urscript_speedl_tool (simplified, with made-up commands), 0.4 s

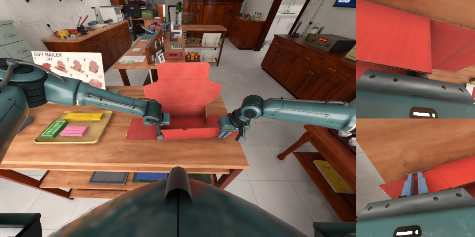R 207 451 338, -16 97 19, -99 -15 -6, 12. L -93 459 411, -2 87 49, -100 0 -3, 3. Base. Head 0 46. Camera 482, 0 71 70, 100 0 0

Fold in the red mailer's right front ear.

right: speedl(in_tool([-0.124, 0.095, 0.034, 0.02, 0.46, 0.03]), a=5)
right: rq_move(227)
left: speedl(in_tool([0.000, 0.000, 0.000, 0.00, 0.00, 0.00]), a=5)
left: rq_move(250)
set_base([0.000, 0.000, 0.000])
set_head([0.00, 0.00])
